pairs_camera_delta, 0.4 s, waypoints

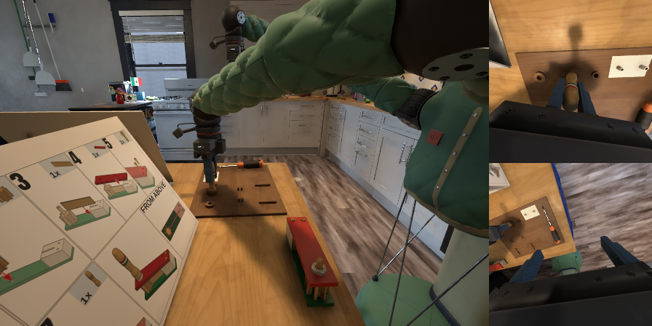R -37 -321 865, 1 94 34, 6 -34 94, 110. L -99 40 654, 1 94 34, 22 -33 92, 23. Camera 327, -1 -94 -34

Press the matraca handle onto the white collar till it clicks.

R: position x=+0 y=+0 z=+0 rotation rx=+0.1 ry=+0.0 rz=+0.1 | L: position x=+0 y=-13 z=-5 grip=-23
